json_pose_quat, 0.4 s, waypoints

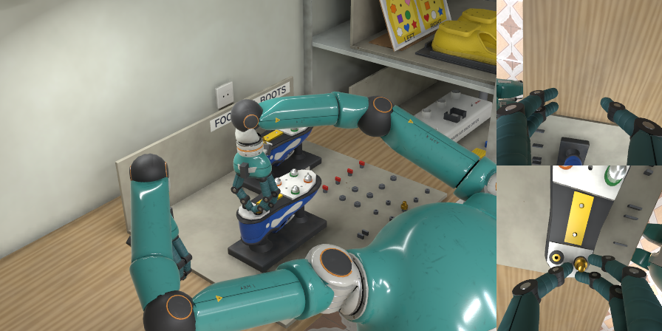R 449 176 170, -4 -3 -100, -84 -54 5, 11, tips 0 -18 144, 12 21 146, -12 1 141. L 349 458 177, 0 -1 -100, 91 41 0, 62, tips 0 40 145, 12 -39 146, -12 -39 147. Base. Camera -741 850 1076, 76 -42 -50, -51 -86 -5
{"right": {"position": [0.449, 0.176, 0.170], "rotation": [0.020, 0.877, -0.479, -0.010], "gripper": 0.011, "thumb": [0.000, -0.018, 0.144], "index": [0.012, 0.021, 0.146], "middle": [-0.012, 0.001, 0.141]}, "left": {"position": [0.349, 0.458, 0.177], "rotation": [0.005, 0.545, 0.838, -0.004], "gripper": 0.062, "thumb": [0.000, 0.040, 0.145], "index": [0.012, -0.039, 0.146], "middle": [-0.012, -0.039, 0.147]}, "base": [0.000, 0.000, 0.000]}

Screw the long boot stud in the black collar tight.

{"right": {"position": [0.449, 0.173, 0.169], "rotation": [0.022, 0.879, -0.477, -0.010], "gripper": 0.031, "thumb": [0.000, -0.023, 0.145], "index": [0.012, 0.022, 0.147], "middle": [-0.012, 0.027, 0.147]}, "left": {"gripper": 0.063, "thumb": [0.000, 0.041, 0.145]}}
